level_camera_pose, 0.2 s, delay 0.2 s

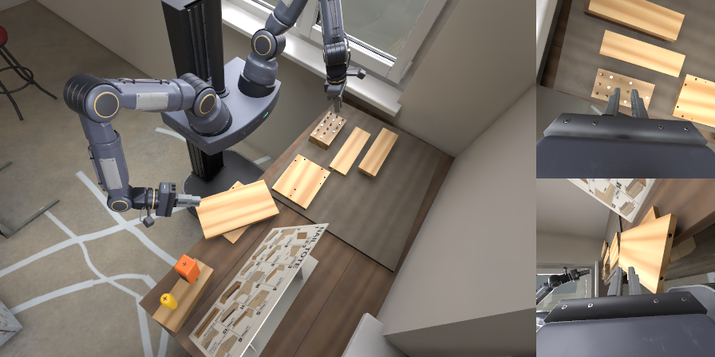R -158 872 449, 93 32 15, -26 91 -31, 9. L 352 797 855, 31 94 -13, -38 0 -93, 19. Base. Camera 970, 8 84 53, 100 -9 0
R461718362593532515474591469009 L588699464531594487462500407019 B500500500

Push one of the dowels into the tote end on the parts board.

R445733366599505510495600495036
